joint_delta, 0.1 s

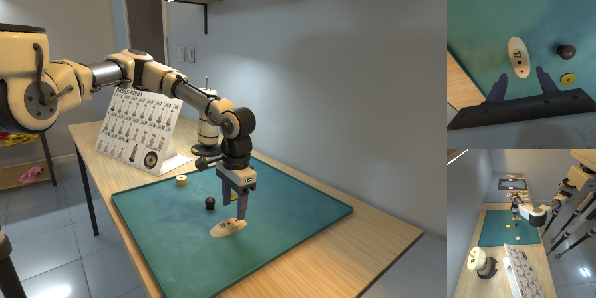R joints -46 95 105 123 -86 -75 -72, 626 -96 62, -1 0 -100, 8 100 0, 60. Torso joints 681. Base. Camera 280 -532 447, 54 76 -37, 82 -57 2

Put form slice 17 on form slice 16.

R501496504501505502498500
